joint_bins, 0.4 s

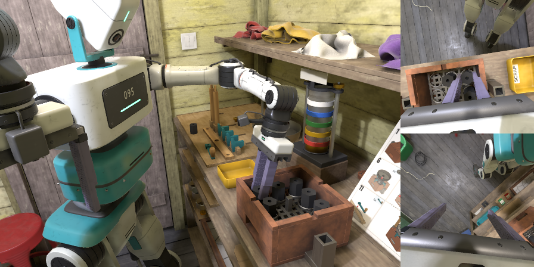R joints 43 112 -10 125 -55 107 -129, 240 -400 1137, 0 0 -100, 34 94 0, 128. L joints 89 16 -90 75 101 -89 91, 480 35 939, -18 -11 -98, -54 84 0, 33. Torso joints 376. Base. Camera 557 -632 1403, -30 87 -40, 95 30 -7

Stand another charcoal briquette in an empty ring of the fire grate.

129 128 128 128 128 128 128 255 133 128 132 128 132 122 129 95 128 128 128 128
